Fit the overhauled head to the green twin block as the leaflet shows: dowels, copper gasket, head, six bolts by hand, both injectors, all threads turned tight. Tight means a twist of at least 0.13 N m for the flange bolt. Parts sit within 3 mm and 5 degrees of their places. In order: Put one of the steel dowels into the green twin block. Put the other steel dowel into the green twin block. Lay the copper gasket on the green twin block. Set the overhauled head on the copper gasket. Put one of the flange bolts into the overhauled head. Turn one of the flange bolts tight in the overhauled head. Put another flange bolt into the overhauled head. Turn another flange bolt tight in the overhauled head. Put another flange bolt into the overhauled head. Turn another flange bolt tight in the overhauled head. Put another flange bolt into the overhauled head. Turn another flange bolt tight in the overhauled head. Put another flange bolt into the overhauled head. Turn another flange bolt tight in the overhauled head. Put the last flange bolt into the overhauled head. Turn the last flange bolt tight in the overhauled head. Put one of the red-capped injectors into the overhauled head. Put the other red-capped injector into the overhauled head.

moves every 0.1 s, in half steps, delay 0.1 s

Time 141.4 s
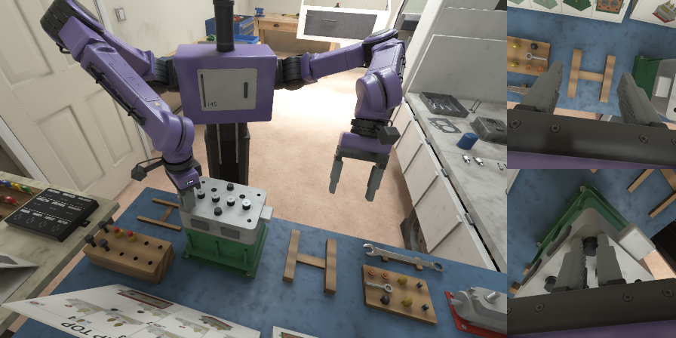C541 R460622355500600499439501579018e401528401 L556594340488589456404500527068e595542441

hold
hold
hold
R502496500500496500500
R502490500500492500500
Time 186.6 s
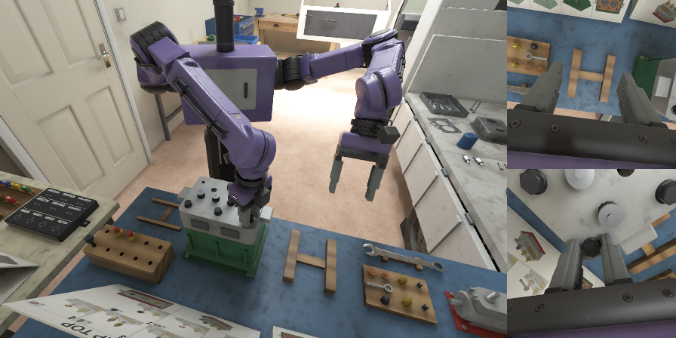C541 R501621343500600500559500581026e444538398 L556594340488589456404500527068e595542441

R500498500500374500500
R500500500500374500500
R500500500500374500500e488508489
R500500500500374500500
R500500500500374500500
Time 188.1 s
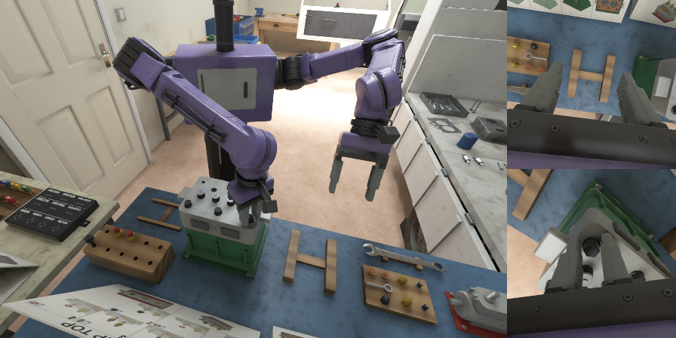C541 R501621343500600500424500435026e436544391 L556594340488589456404500527068e595542441

R500500500500374500500
R500500500500374500500
R500500500500374500500
R498500500500374500500
R500500500502374500500
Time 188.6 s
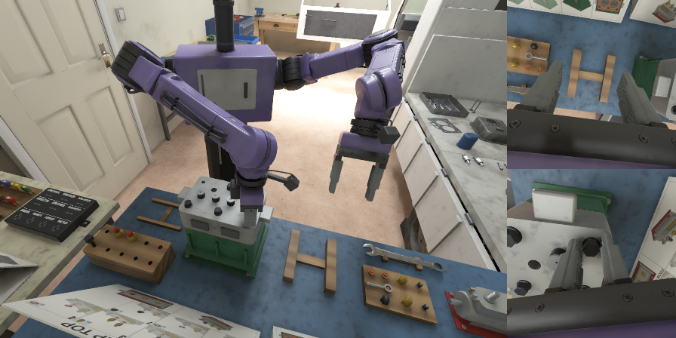C541 R501621343500600500524500403026e434546390 L556594340488589456404500527068e595542441

R500500500502374500500
R500498500500374500500e498502498
R500500502500382500500
R500500502500420500500
R500500500500462500500
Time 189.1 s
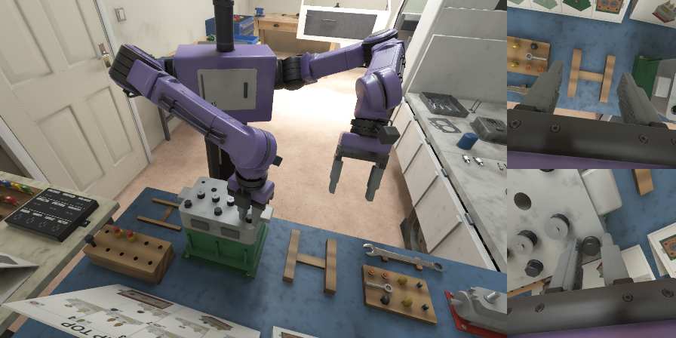C541 R501621343500600500594500465026e434547389 L556594340488589456404500527068e595542441

hold
hold
hold
R500500502500544500474
R500498502500590500500
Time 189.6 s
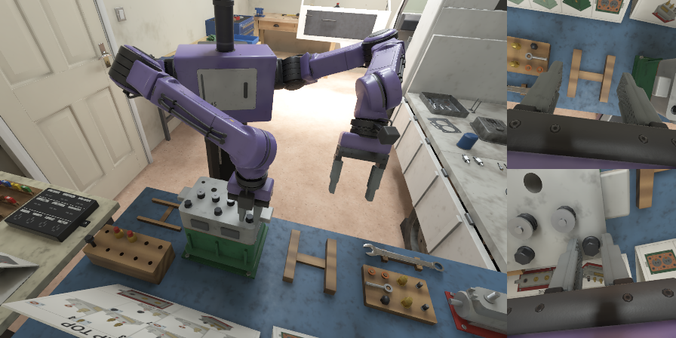C541 R501621343500600500596500473025e434547389 L556594340488589456404500527068e595542441

R500498500500620500500
R500498500500626500500e506490506
R500498500500626500500
R500498500500626500500
R500498500500626500500
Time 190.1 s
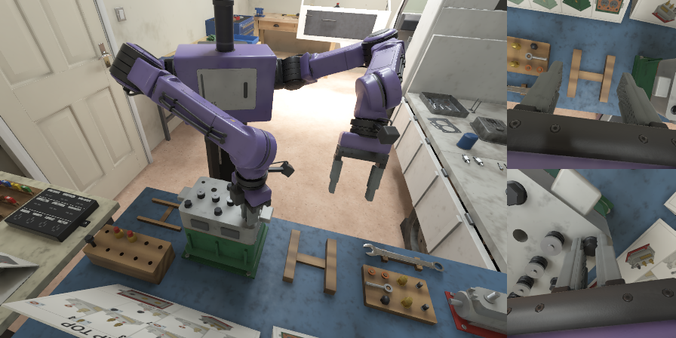C541 R501621343500600500544500410016e435546390 L556594340488589456404500527068e595542441

R500498500500626500500
R500498500500626500500
R500498500500626500500e508488508
R500498500500626500500
R500498500500626500500
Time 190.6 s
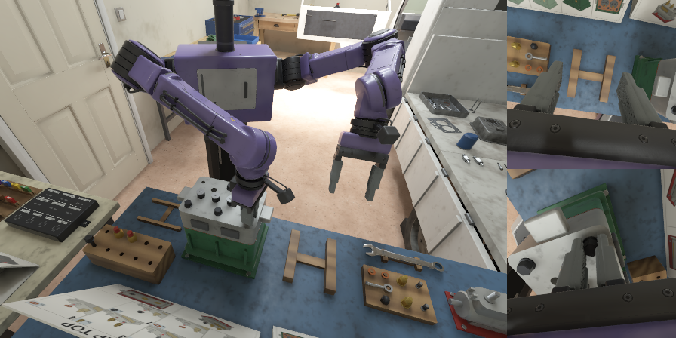C541 R501621343500600500440500420016e436544391 L556594340488589456404500527068e595542441

R500498500500626500500
R500498500500626500500
R500498498500626500500
R500498498500626500500e514486511
R498496498500626502500
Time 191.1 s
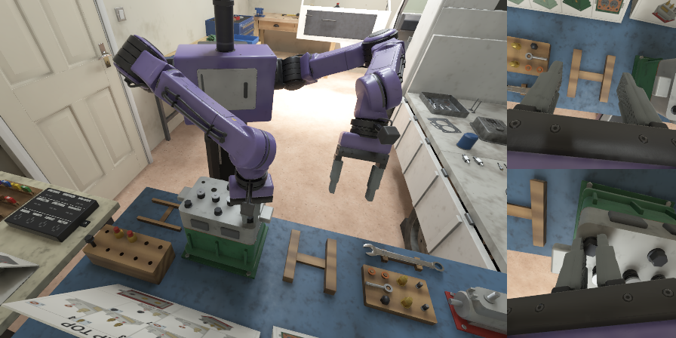C541 R501621343500600500400500498016e437543392 L556594340488589456404500527068e595542441

R498496498500628502500
R498496498500628502500
R498496500500626500500
R498496500500626500500
R498496500500626502500
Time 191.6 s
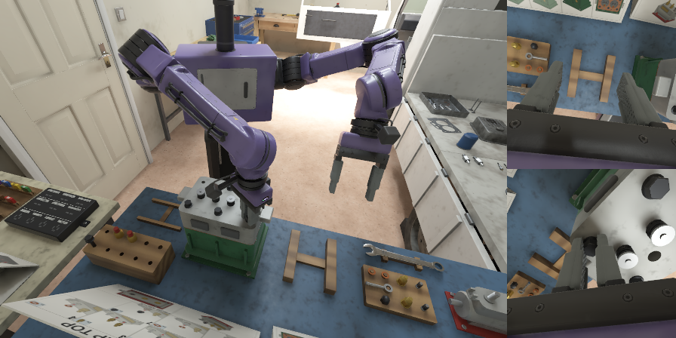C541 R501621343501600500445500584016e439541394 L556594340488589456404500527068e595542441

R498496500500626502500e519488515
R498496500500626502500
R498496500500626500500
R498496500500618500500
R498496500500582500500
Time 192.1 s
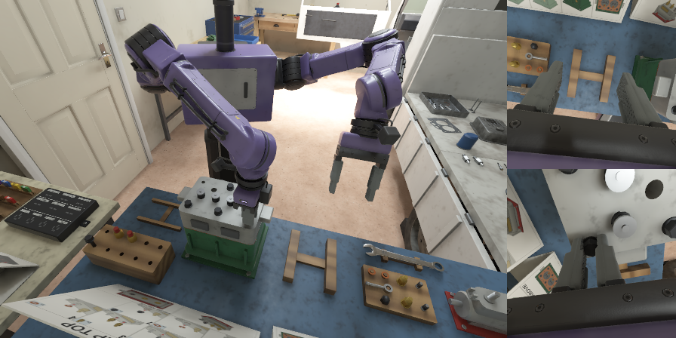C541 R501621343500600500550500587016e443538397 L556594340488589456404500527068e595542441

R498496500500532500510
R498496500500466500500
R498498502500414502500
R500502502500382502500e490508492
R500502500500374500500
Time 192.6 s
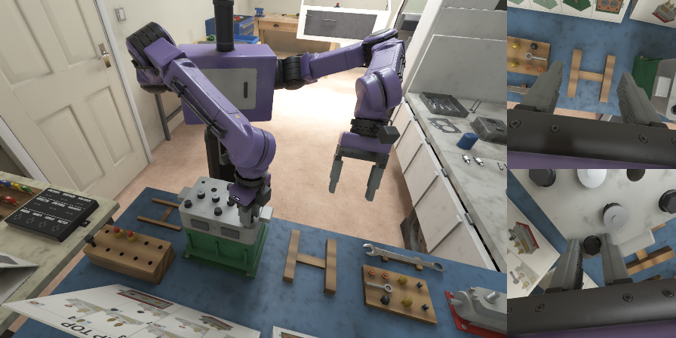C541 R501621343500600500552500585026e443538397 L556594340488589456404500527068e595542441

R500500500500374500500
R500500500500374500500
R498500502500374500500
R500500502500374500500
R500500500500374500500e492508494
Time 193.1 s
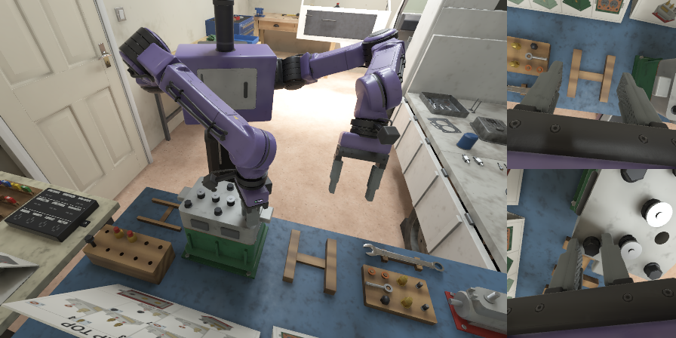C541 R501621343500600500447500585026e439541394 L556594340488589456404500527068e595542441

R500500500500374500500
R500500500500374500500
R500498500500374500500
R500500500500374500500
R500500500500374500500
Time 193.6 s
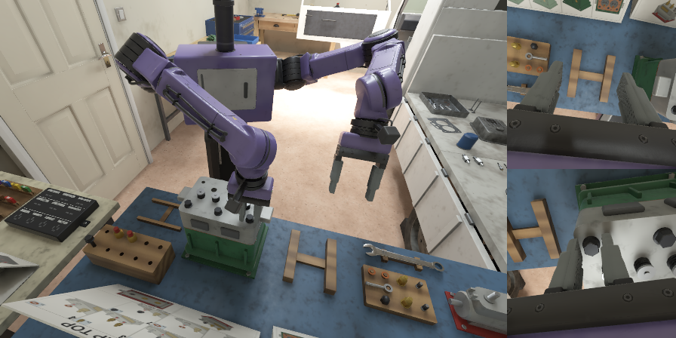C541 R501621343500600500401500510026e437543393 L556594340488589456404500527068e595542441

R500500502500374500500e496504496
R500500502500374500500
R500500500500374500500
R500500500500374500500
R500500500500374500500
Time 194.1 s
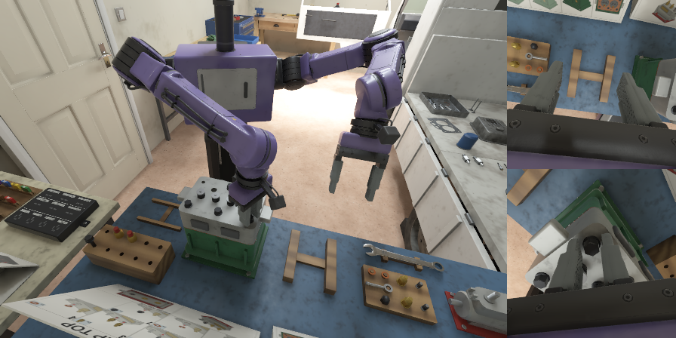C541 R501621343500600500447500415026e435545391 L556594340488589456404500527068e595542441

R500500500500374500500
R500500500500374500500
R500500500500374500500e498504498
R500500500502374500500
R500498500500374500500
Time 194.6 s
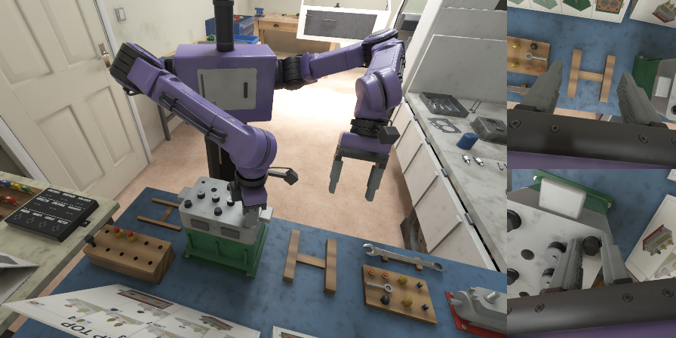C541 R501621343500600500543500410026e434546390 L556594340488589456404500527068e595542441

R500498500500374500500
R498500500500382500500
R498500500500420500500
R500500500500462500500
hold
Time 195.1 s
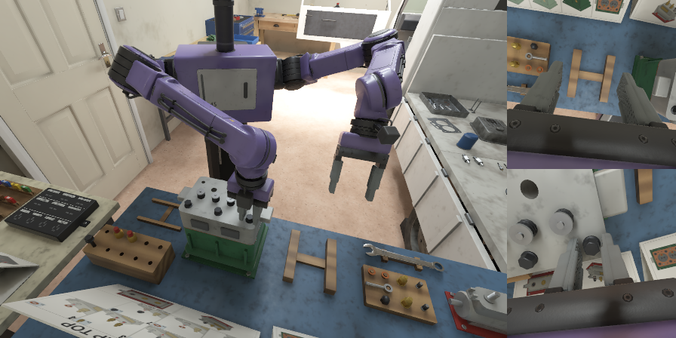C541 R501621343500600500596500472026e433548389 L556594340488589456404500527068e595542441

hold
hold
R498500500500546500474
R498502500500590500500e506492504
R500502500500620500500
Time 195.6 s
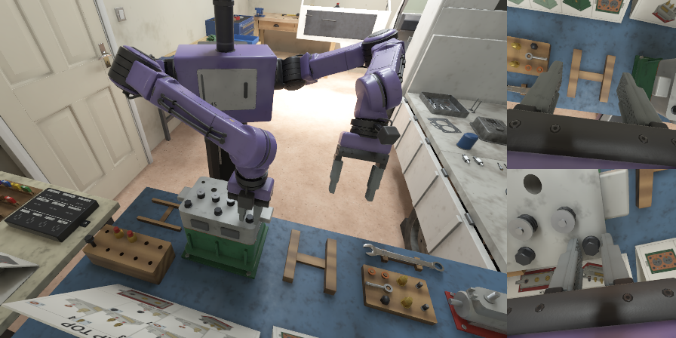C541 R501621343500600500595500467018e433548389 L556594340488589456404500527068e595542441

R500502500500624500500
R500502500500626500500
R500502500500626500500
R500502500500626500500
R500502500500626500500e508492504
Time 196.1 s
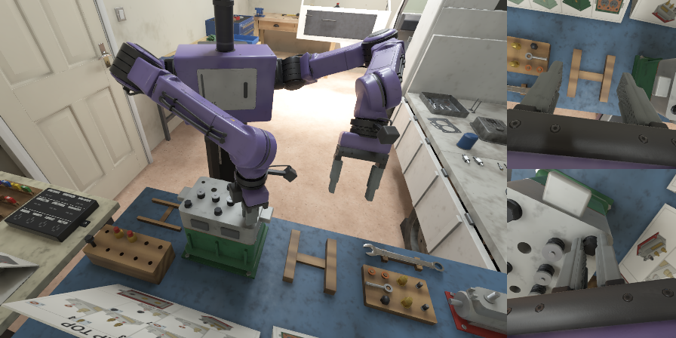C541 R501621343500600500526500403016e434546390 L556594340488589456404500527068e595542441

R500502500500626500500
R500502500500626500500
R500502500500626500500
R500500500500626500500
R500500500500626500500e510490508
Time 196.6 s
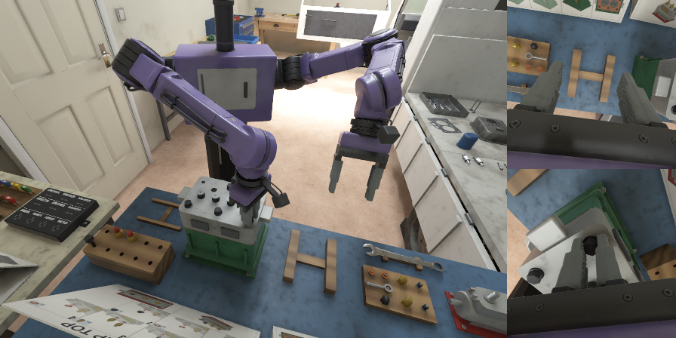C541 R501621343500600500425500434016e436544391 L556594340488589456404500527068e595542441

R500500500500626500500
R500500498500626500500
R500500498500626500500
R500500498500626500500
R498500498500626500500e512486511
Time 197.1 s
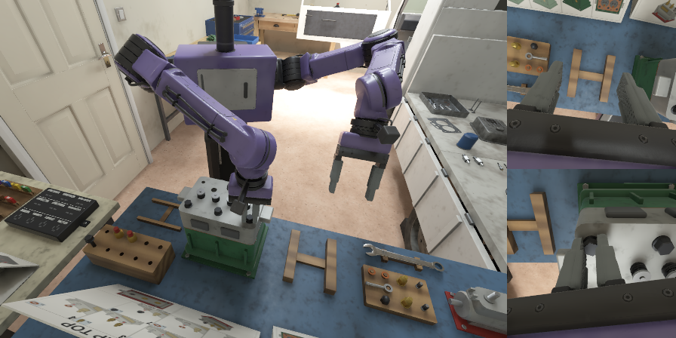C541 R501621343500600500404500528016e438543393 L556594340488589456404500527068e595542441

R498500498500626500500
R498500500500626500500
R498500500500626502500
R498500500500626502500
R498500500500626502500
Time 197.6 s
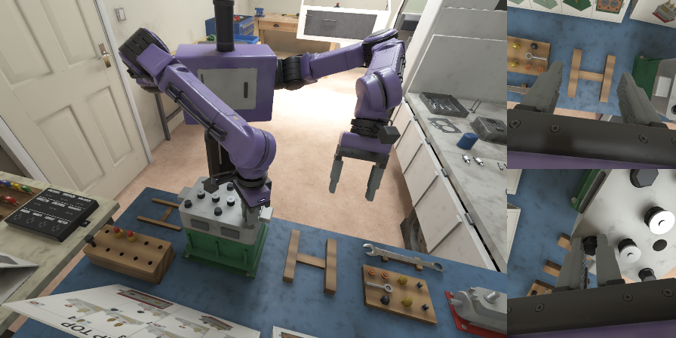C541 R501621343500600500472500596016e440540395 L556594340488589456404500527068e595542441

R498500500500626500500e517488513
R498500500500626500500
R498500500500620500500
R498500500500582500500
R498500500500532500510
